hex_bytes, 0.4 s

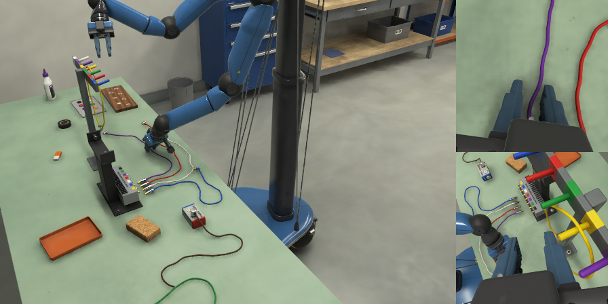R -497 595 1641, 15 73 -67, -97 -1 -23, 30. L -367 1038 1644, -40 79 47, 76 -1 65, 24. Base. Camera 1056, -1 54 84, 100 2 0

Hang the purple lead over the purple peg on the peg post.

800800800800800800AEE800800800800800800BF67FD7FE7FF
